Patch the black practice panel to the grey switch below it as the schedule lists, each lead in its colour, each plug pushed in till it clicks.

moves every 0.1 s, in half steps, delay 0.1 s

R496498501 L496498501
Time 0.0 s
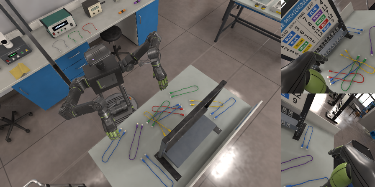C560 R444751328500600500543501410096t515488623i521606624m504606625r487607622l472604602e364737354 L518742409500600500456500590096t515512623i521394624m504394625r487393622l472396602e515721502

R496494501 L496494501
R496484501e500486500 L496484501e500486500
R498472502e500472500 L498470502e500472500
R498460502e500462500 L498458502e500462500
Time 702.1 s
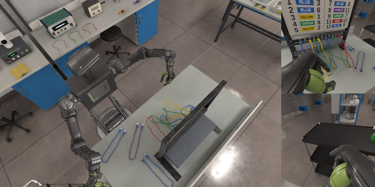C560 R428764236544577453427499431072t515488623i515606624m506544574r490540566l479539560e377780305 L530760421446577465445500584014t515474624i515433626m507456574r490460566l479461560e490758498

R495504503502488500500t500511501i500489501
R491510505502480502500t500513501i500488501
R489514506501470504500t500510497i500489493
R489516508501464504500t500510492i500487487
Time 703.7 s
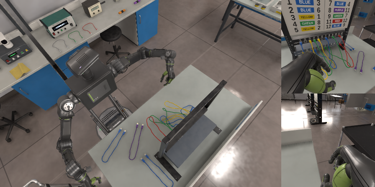C560 R424779246552585509518499402016t517524606i517566607m506544574r490540566l479539559e347783308 L530760421446577465445500584014t515474624i515433626m507456574r490460566l479461560e490758498

R496518514499464504500t501507499i501495498m500500498r500500498l500501498
R496518514499462504500t500500501i499504501m500500501r500500501l500500501
R496516512499462504500
R496516512499462504500t500498501
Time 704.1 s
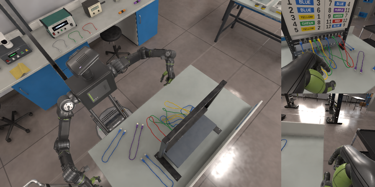C560 R423783249545587522545500411012t517527606i517566607m506544573r490540566l479539559e345781307 L530760421446577465445500584014t515474624i515433626m507456574r490460566l479461560e490758498

R498518514497462504500m500500501
R498518514495464503500
R498516514496464501500
R496516514498462502500
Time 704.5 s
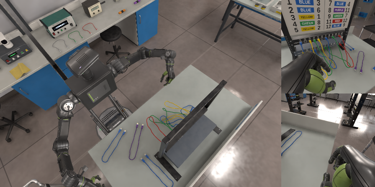C560 R423787252535588531568499426014t517527607i517567608m506543574r490540566l478539559e344779306 L530760421446577465445500584014t515474624i515433626m507456574r490460566l479461560e490758498

R496516516497462504500
R498518516497462504500
R498516514497462504500
R498516514496464501500
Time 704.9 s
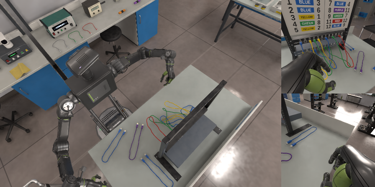C560 R422792255523590537586500448014t517527607i517567608m506543574r490540566l478539559e347777303 L530760421446577465445500584014t515474624i515433626m507456574r490460566l479461560e490758498

R498516516496464501500
R498518516496462501500
R498516516496462501500
R498516516496464501500
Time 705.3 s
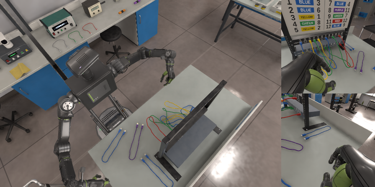C560 R422796258511591539597500474014t517527607i517567608m506543574r490540566l478539559e351775301 L530760421446577465445500584014t515474624i515433626m507456574r490460566l479461560e490758498

R498516516494464499500
R498516516494462499500
R495516517496462499500
R496518516496462501500
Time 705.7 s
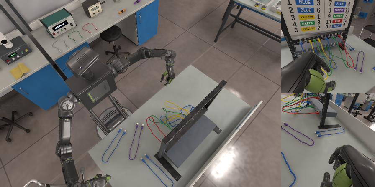C560 R421800262500593537600499502014t517527607i517567608m506543574r490540566l478539559e355774299 L530760421446577465445500584014t515474624i515433626m507456574r490460566l479461560e490758498

R498518516496464501500
R497518518498464500500
R497520520498462500500
R497522520498462500500
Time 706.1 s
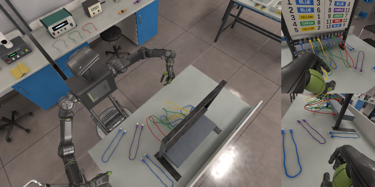C560 R421805265490594533596500530014t517527607i517567608m506543574r490540566l478539559e360772298 L530760421446577465445500584014t515474624i515433626m507456574r490460566l479461560e490758498

R497522520500462500500
R495522521502462500500e517488493
R495522521500462500500e512482490
R495522519500464498500e513484492
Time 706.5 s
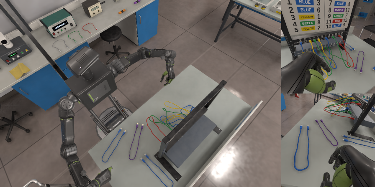C560 R420810270481594528583500556014t517527607i517567608m506543574r490540566l478539559e364770297 L530760421446577465445500584014t515474624i515433626m507456574r490460566l479461560e490758498

R495522519500464498500e517486493
R495524521500462500500e519490495
R497522522500462500500e521490495
R497522520502464500500e521488497
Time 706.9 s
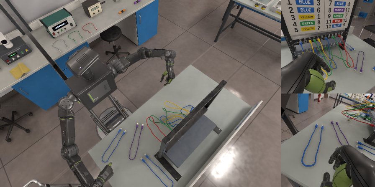C560 R419816274474594522564500577014t517527607i517567608m506543574r490540566l478539559e368768295 L530760421446577465445500584014t515474624i515433626m507456574r490460566l479461560e490758498

R495520517502468500500e519490497
R496514514500476500500e512492498
R497508510500484500500e506494499
hold
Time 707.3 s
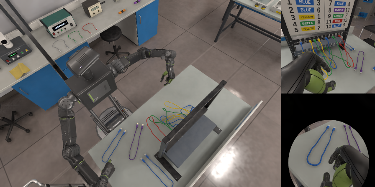C560 R419819277470594517549500587014t517527607i517567608m506543574r490540566l478539559e371766295 L530760421446577465445500584014t515474624i515433626m507456574r490460566l479461560e490758498

hold
hold
hold
R489504508t501504500i501495500
R477512519t500503499i500497499m500500499
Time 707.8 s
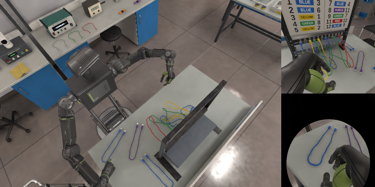C560 R419819277470594517548500588014t517527607i517567608m506543574r490540566l478539559e370766295 L530760421446577465445500584014t515474624i515433626m507456574r490460566l479461560e490758498

R463520531500500498500t500504500i500496500m499500500
R456524536t500502499i500498499m500500499
R461526532t500501500i500499500m500500501
R472526524t500501499i500497499m501500500r500500499
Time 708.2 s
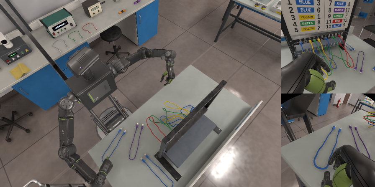C560 R411824283470594516548500588008t517531606i518563607m506543573r490540566l478539559e358771297 L530760421446577465445500584014t515474624i515433626m507456574r490460566l479461560e490758498

R484526514t500500501i500500501m500500501r500501500
R493524505t501502499i501497499m500500499r500500499
R498520502t500500501i500501501m500500501r500500501
R498514500
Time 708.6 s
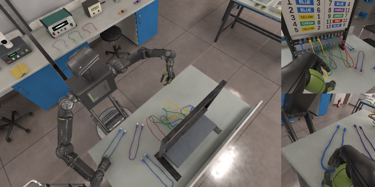C560 R409830286470594517548500588006t518532606i518562607m506543574r490540566l479539559e357773298 L530760421446577465445500584014t515474624i515433626m507456574r490460566l479461560e490758498

Rm500500501
Rt500499500
hold
hold
R498502500
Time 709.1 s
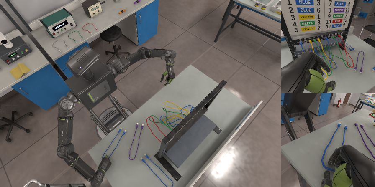C560 R409831286470594517548500588007t517531606i518563608m506543575r490540566l479539559e357773298 L530760421446577465445500584014t515474624i515433626m507456574r490460566l479461560e490758498

R498504500
hold
R498500502
hold
hold
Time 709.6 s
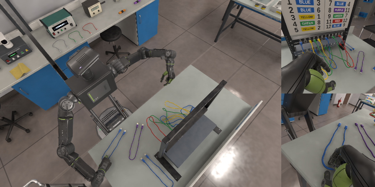C560 R409832286470594517548500588007t517531606i518563608m506543575r490540566l479539559e357773299 L530760421446577465445500584014t515474624i515433626m507456574r490460566l479461560e490758498

R498502500
R498504500
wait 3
Rt500505501i500495500
hold
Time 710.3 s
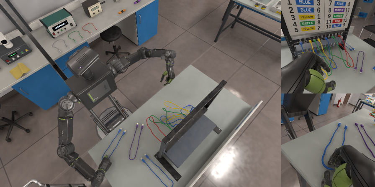C560 R409832286470594517548500588006t518532606i518562608m506543575r490540566l479539559e357773299 L530760421446577465445500584014t515474624i515433626m507456574r490460566l479461560e490758498

hold
Rt499502500i500495500
R498502502i501495500
Rt499501500i501495500
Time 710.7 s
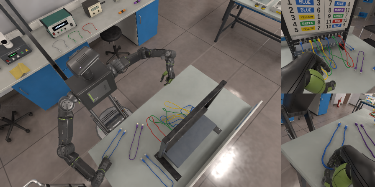C560 R409832286470594517548500588000t518536606i519556608m506543575r490540566l479539559e357773299 L530760421446577465445500584014t515474624i515433626m507456574r490460566l479461560e490758498

Rt499502500i500495500
Rt499503500i500495499
hold
Rt500504500i501495499
Rt499502500i500499500
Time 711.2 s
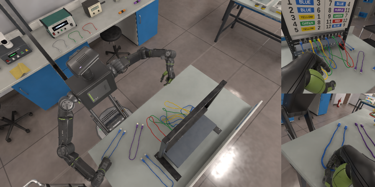C560 R409832286470594517548500588000t518537607i519553609m506543574r490540566l479539559e357773299 L530760421446577465445500584014t515474624i515433626m507456574r490460566l479461560e490758498

Rt500502499i501497498m500500499r500500499
Rt500505497i501494496m500500497r500500497l500500498
Rt500507496i501492495l501500497
Rm500500497r500500497
Rm500500497r500500497l501501497
Rm500500497r500500497
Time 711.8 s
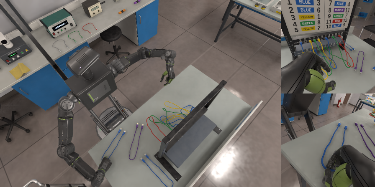C560 R409832286470594517548500588000t518537606i519552608m507543571r490540563l479539556e357773299 L530760421446577465445500584014t515474624i515433626m507456574r490460566l479461560e490758498

Rm500500497r500500497l500500498
Rm500500497r500500497l500500498
Rm500500497l500500498
Rm500500497r500501497l500501498
Rm500500497l500501498
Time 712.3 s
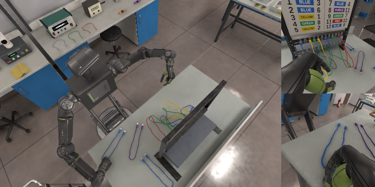C560 R409832286470594517548500588000t518537606i519552608m507543566r490540559l479540553e357773299 L530760421446577465445500584014t515474624i515433626m507456574r490460566l479461560e490758498

R496498501
R498494502m500501498r499501499l500501499
R498484502l500501499
R499476504t500505498i501495497r500501499
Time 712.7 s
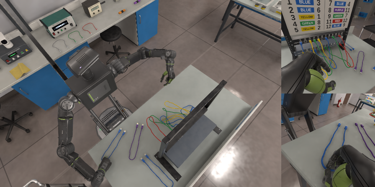C560 R409831286470594517548500588000t518537607i519552608m507544564r490541557l478541551e357773298 L530760421446577465445500584014t515474624i515433626m507456574r490460566l479461560e490758498

R499470506t500503498i501496498m500501501r500501500l501500500
R501466508m500500502r500501501l501499502
R503458509r500500502
R506450511m500499502e489482492
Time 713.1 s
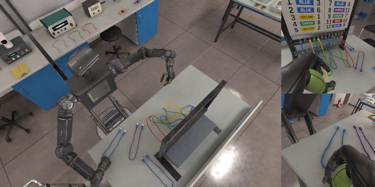C560 R409825287470594517548500588000t518537607i519552608m507545564r490542557l479541552e355771298 L530760421446577465445500584014t515474624i515433626m507456574r490460566l479461560e490758498

R508444515500502500500r500500501l500500501e486470486
R507440517r500500501e484468485
R511436522500504500500m500500501
R513432524
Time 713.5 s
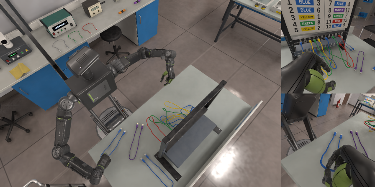C560 R411813291470594517549500587000t518537607i519552608m507544566r490542559l478541553e352765295 L530760421446577465445500584014t515474624i515433626m507456574r490460566l479461560e490758498

R514428528500504500500e494472487
R516428531e496466485
R517428535502504500500t500504498e500474490
R519428537502506500500
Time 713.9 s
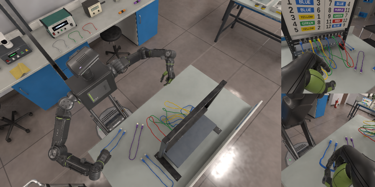C560 R415797297471594517551500586000t518537607i519552608m507544567r490542559l478541553e351760292 L530760421446577465445500584014t515474624i515433626m507456574r490460566l479461560e490758498

R522428540502508502500
R526428544504508503500
R527428547504510503500
R527428547503510505500
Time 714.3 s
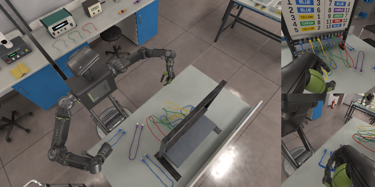C560 R421782306470593520556500583000t518537607i519552608m507544567r490542559l478541553e355757291 L530760421446577465445500584014t515474624i515433626m507456574r490460566l479461560e490758498

R529430549503510505500
R529432549503510505500
R531434551505512505500
R535436552507514505500
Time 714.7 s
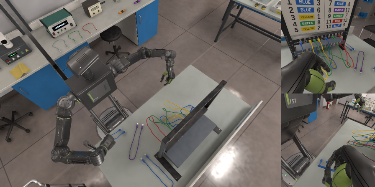C560 R427767317468592525562500578000t518537607i519552608m507544567r490542559l478541553e363753289 L530760421446577465445500584014t515474624i515433626m507456574r490460566l479461560e490758498

R537438552507516505500e541474494
R536440554505516505500
R537444552505514505500
R533450549507514505500
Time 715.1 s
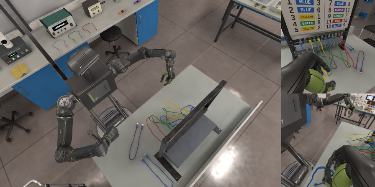C560 R436754329468589532570500571000t518537607i519552608m507544567r490542559l478541553e373748288 L530760421446577465445500584014t515474624i515433626m507456574r490460566l479461560e490758498

R525462536505512505500
R515474522504506503500
R505486509
hold
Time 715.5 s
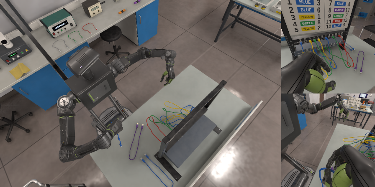C560 R441747336467587537575500566000t518537607i519552608m507544567r490542559l478541553e378745289 L530760421446577465445500584014t515474624i515433626m507456574r490460566l479461560e490758498

hold
hold
hold
hold
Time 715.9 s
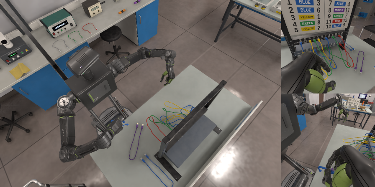C560 R441747336467587538575499566000t518537607i519552608m507544567r490542559l478541553e378745289 L530760421446577465445500584014t515474624i515433626m507456574r490460566l479461560e490758498

hold
hold
hold
hold
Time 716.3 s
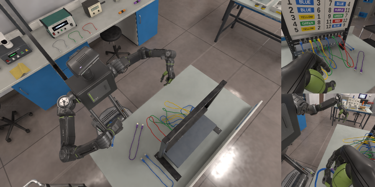C560 R441747336467587538575499566000t518537607i519552608m507544567r490542559l478541553e378746289 L530760421446577465445500584014t515474624i515433626m507456574r490460566l479461560e490758498

R498498502
hold
hold
hold
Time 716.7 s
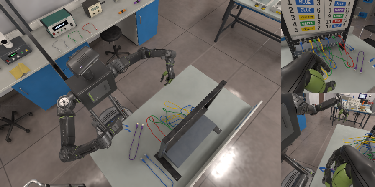C560 R441747336467587538575499566000t518537607i519552608m507544567r490542559l478541553e378746289 L530760421446577465445500584014t515474624i515433626m507456574r490460566l479461560e490758498

hold
hold
hold
hold
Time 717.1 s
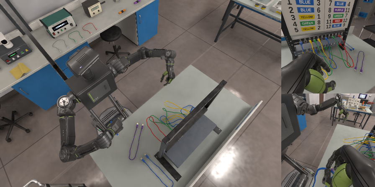C560 R441747336467587538575499566000t518537607i519552608m507544567r490542559l478541553e378746289 L530760421446577465445500584014t515474624i515433626m507456574r490460566l479461560e490758498

hold
hold
hold
hold
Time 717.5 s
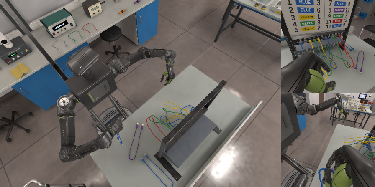C560 R441747336467587538575499566000t518537607i519552608m507544567r490542559l478541553e378746289 L530760421446577465445500584014t515474624i515433626m507456574r490460566l479461560e490758498

hold
hold
hold
hold
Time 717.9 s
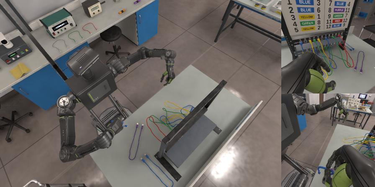C560 R441747336467587538575499566000t518537607i519552608m507544567r490542559l478541553e378746289 L530760421446577465445500584014t515474624i515433626m507456574r490460566l479461560e490758498

hold
hold
hold
hold
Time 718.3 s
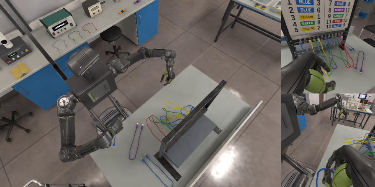C560 R441747336467587538575499566000t518537607i519552608m507544567r490542559l478541553e378746289 L530760421446577465445500584014t515474624i515433626m507456574r490460566l479461560e490758498

hold
hold
hold
hold
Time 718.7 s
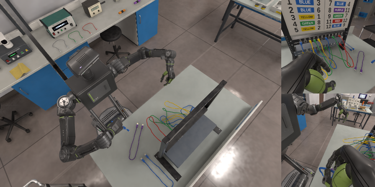C560 R441747336467587538575499566000t518537607i519552608m507544567r490542559l478541553e378746289 L530760421446577465445500584014t515474624i515433626m507456574r490460566l479461560e490758498

hold
hold
hold
hold
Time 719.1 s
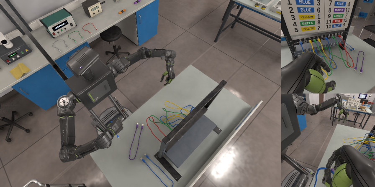C560 R441747336467587538575499566000t518537607i519552608m507544567r490542559l478541553e378746289 L530760421446577465445500584014t515474624i515433626m507456574r490460566l479461560e490758498

hold
hold
hold
hold
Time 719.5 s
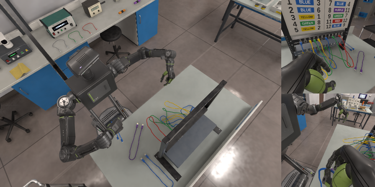C560 R441747336467587538575499566000t518537607i519552608m507544567r490542559l478541553e378746289 L530760421446577465445500584014t515474624i515433626m507456574r490460566l479461560e490758498

hold
hold
hold
hold
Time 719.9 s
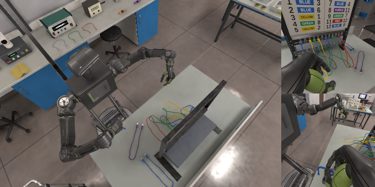C560 R441747336467587538575499566000t518537607i519552608m507544567r490542559l478541553e378746289 L530760421446577465445500584014t515474624i515433626m507456574r490460566l479461560e490758498

hold
hold
hold
hold
